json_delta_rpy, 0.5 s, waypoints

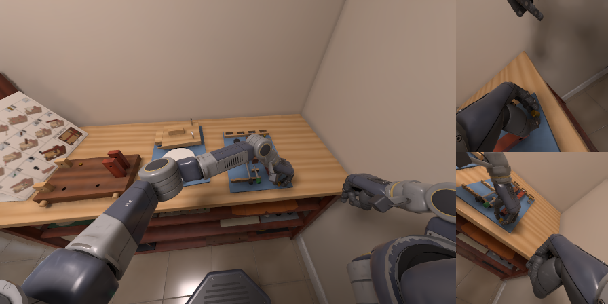R 304 -391 132, -1 0 -100, 100 1 -1, 0, tips 21 44 80, 17 48 124, 6 44 75, -10 40 66, -22 38 59. L 447 -253 28, 0 -1 -100, 0 100 -1, 12, tips 15 -33 124, 24 -59 126, 6 -60 125, -10 -40 66, -21 -39 59. Base. Camera 113 -9 574, 70 -6 -72, -9 -100 0

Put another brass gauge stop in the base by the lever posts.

{"right": {"position": {"x": 0.0, "y": 0.1, "z": 0.0}, "rotation": {"roll": -0.1, "pitch": 0.0, "yaw": 0.0}, "thumb": {"thumb_x": 0.0, "thumb_y": -0.5, "thumb_z": 0.1}, "index": {"index_x": -0.3, "index_y": -0.3, "index_z": 0.3}, "middle": {"middle_x": -0.2, "middle_y": 0.3, "middle_z": -0.7}, "ring": {"ring_x": -0.1, "ring_y": -0.6, "ring_z": 0.5}, "little": {"little_x": 0.0, "little_y": 0.0, "little_z": -0.1}}, "left": {"position": {"x": 0.0, "y": 0.1, "z": 0.0}, "grip": 0.00, "thumb": {"thumb_x": 0.6, "thumb_y": -5.4, "thumb_z": -0.6}, "index": {"index_x": -0.7, "index_y": 6.9, "index_z": -0.6}, "middle": {"middle_x": 0.1, "middle_y": 5.7, "middle_z": -0.5}, "ring": {"ring_x": 0.0, "ring_y": -0.1, "ring_z": 0.0}, "little": {"little_x": -0.3, "little_y": 0.1, "little_z": -0.6}}, "base": {"forward": 0.0, "left": 0.3, "turn_left": 0.0}}
